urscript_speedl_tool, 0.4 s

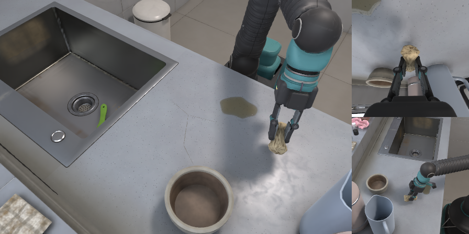R 234 526 348, -8 94 -33, 97 0 -25, 19. Camera 1396, 0 80 60, 100 0 0

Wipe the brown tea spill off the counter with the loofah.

speedl(in_tool([0.194, -0.028, -0.031, 0.21, -0.01, 0.58]), a=5)
rq_move(208)
